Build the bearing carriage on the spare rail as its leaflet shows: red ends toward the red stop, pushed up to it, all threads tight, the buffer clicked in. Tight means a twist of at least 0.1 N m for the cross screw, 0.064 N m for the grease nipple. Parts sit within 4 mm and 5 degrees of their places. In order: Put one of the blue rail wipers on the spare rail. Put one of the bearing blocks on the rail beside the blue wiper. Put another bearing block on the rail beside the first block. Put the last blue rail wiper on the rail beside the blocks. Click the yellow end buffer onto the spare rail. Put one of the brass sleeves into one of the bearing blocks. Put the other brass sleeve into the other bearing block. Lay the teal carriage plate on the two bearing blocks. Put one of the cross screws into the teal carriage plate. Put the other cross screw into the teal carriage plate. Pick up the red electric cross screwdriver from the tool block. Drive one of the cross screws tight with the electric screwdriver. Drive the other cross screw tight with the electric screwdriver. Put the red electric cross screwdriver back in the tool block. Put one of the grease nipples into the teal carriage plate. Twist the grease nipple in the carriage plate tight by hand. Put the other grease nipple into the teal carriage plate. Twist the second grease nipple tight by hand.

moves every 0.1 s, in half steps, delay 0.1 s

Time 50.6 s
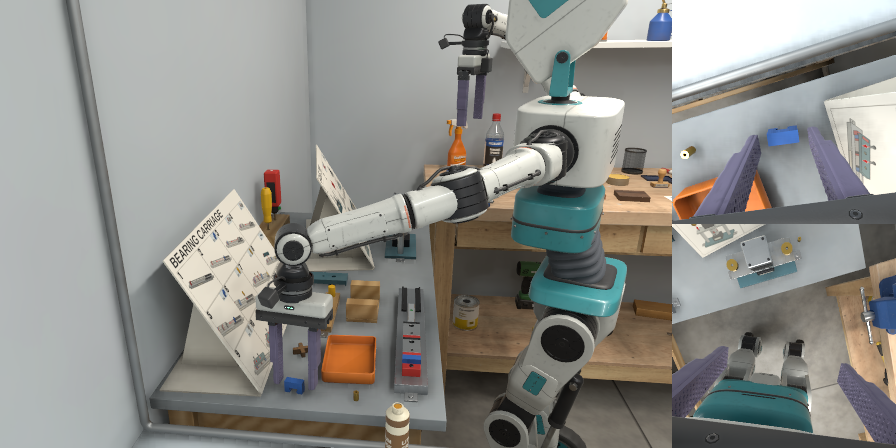C520 R592563619500600500552500585128e643510672 L481654454498600493404500527054e555570472

L500500500500500500460
L500500500500500500490
L500500500500500500490
L500500500500500500490
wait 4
L500478500
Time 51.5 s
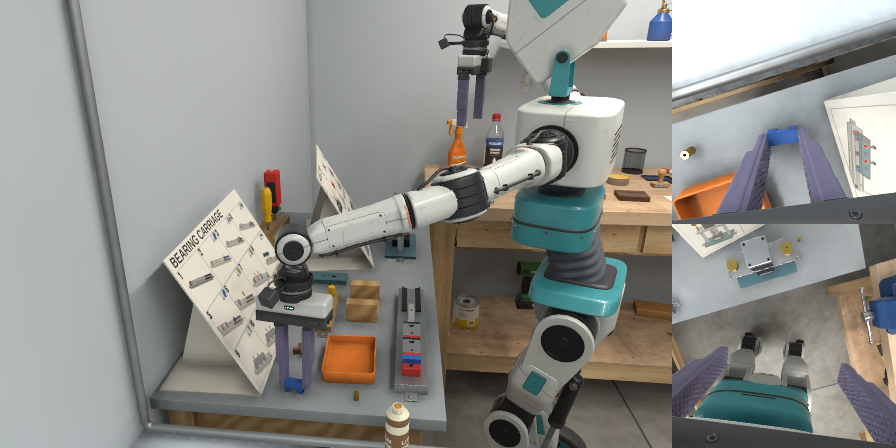C520 R592563619500600500552500585128e643510672 L481654454498600493404500527033e555570472

L503454503
L519438523
L540434545500498500500
L557450562500496500500
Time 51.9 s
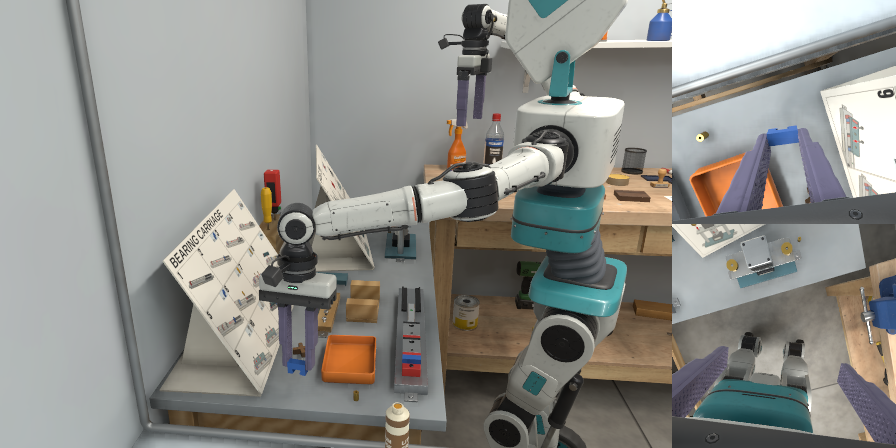C520 R592563619500600500552500585128e643510672 L485642459497600493404499527033e562568465

L567472575501494499500
L569488580500494497500
Re499500501 L571494582501494496500e540510478
L574498582503494497500
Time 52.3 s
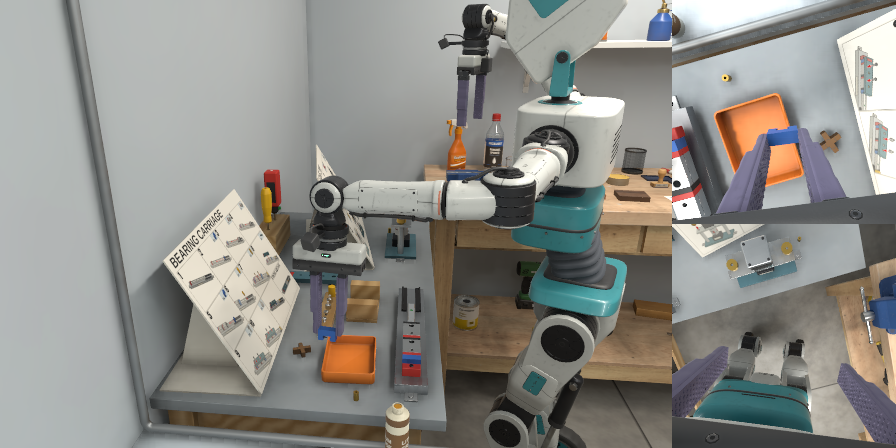C520 R592563619500600500552500585128e643510673 L500638476497600492403499523033e573569458

L572498583503494497500
L575498583501494496500
L573498585501494499500
L574498582501496499500
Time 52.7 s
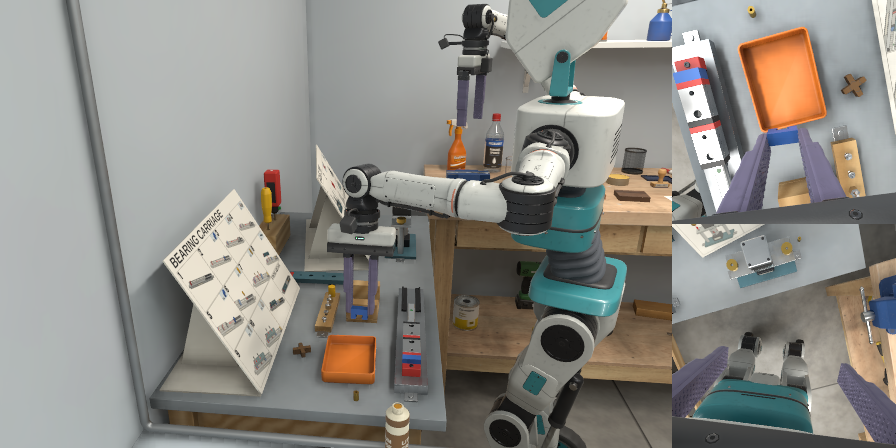C520 R592563619500600500552500585128e643510673 L516637494497600492402499519033e579570455

L574498582503496497500e503506500
L574504582503494497500
L571510582500494497500
L571520582500494497500
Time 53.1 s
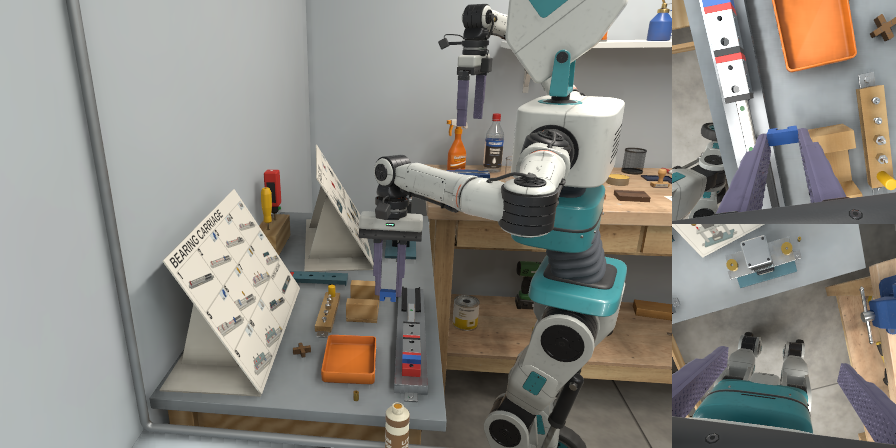C520 R592563619500600500552500585128e643510673 L532637512498600492401499515033e577570456

L567528575
L549534553503498497500
L529536530503498497500
L513524513
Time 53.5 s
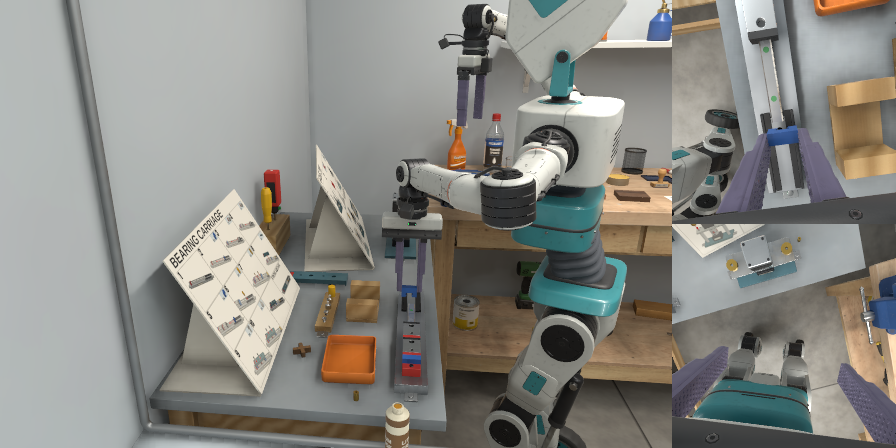C520 R592563619500600500552500585128e643510673 L542644524499600492401500513033e571569459

L504508504
hold
hold
L500510500
L500518500
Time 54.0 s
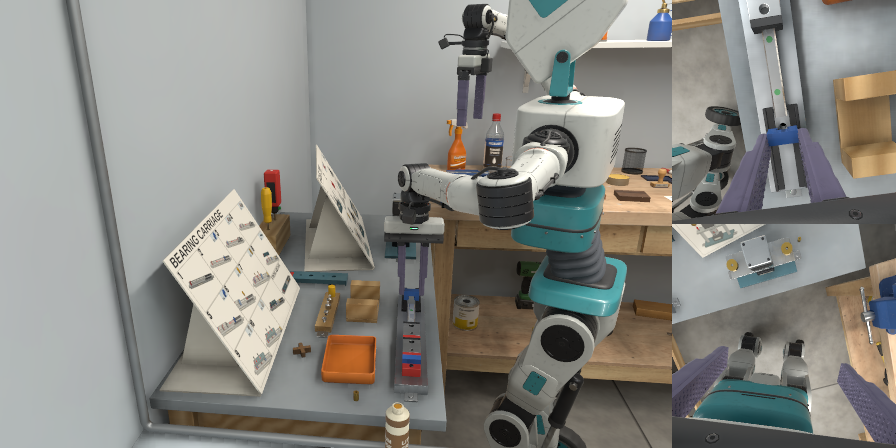C520 R592563619500600500552500585128e643510673 L543645524499600493401500512033e571569460

L499516496
L499508487
L499504482
L498502480
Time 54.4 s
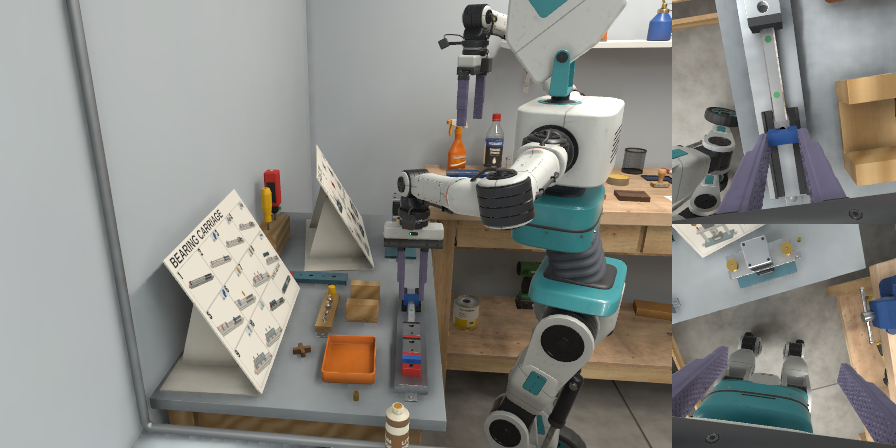C520 R592563619500600500552500585128e643510673 L543648522499600493401500513033e573569458

L498500480
L497500483
L497500489
hold
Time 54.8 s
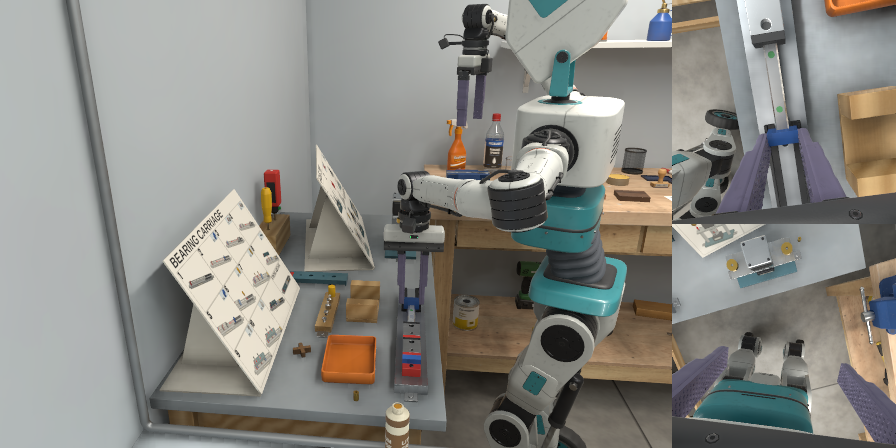C520 R592563619500600500552500585128e643510673 L542648519499600493401500513033e576569457

hold
hold
L498500480e523510492
L495500455
